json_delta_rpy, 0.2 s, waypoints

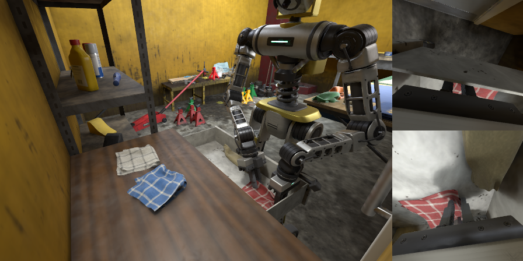R 309 154 721, 1 45 -89, -100 -2 -2, 16. L 308 260 719, 2 0 -100, 100 2 2, 16. Base. Camera 809 517 1269, -45 -76 -46, -85 52 -2

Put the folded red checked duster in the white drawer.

{"right": {"position": {"x": -1.8, "y": 1.1, "z": 1.6}, "rotation": {"roll": 0.0, "pitch": -0.1, "yaw": 0.0}}, "left": {"position": {"x": -0.7, "y": -0.7, "z": 1.7}}, "base": {"forward": -0.1, "left": 0.0, "turn_left": 0.0}}
